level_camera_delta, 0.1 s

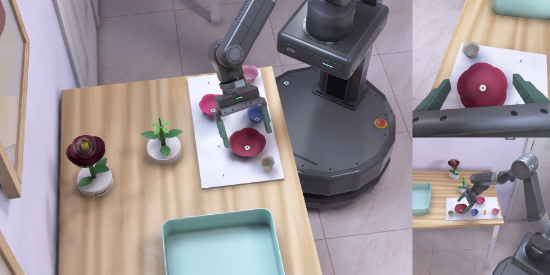R 50 1415 1101, 24 76 -61, -93 0 -38, 108. Camera 1477, -3 79 61, 100 4 0

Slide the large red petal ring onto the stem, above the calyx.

R500515500
